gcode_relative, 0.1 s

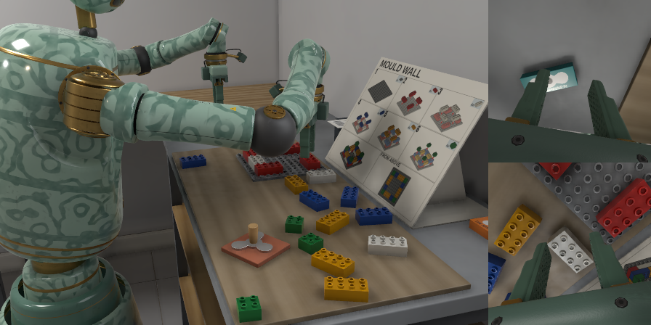R 585 -155 83, -1 0 -100, 65 76 -1, 41. L 509 283 111, 0 -1 -100, -13 -99 1, 41. Base. Camera 63 -1149 459, 32 88 -34, 93 -35 -3

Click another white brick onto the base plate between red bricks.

T1 G91 G1 X4.1 Y-6.0 Z-0.8 A-0.2 B-0.4 C4.1 S41.5
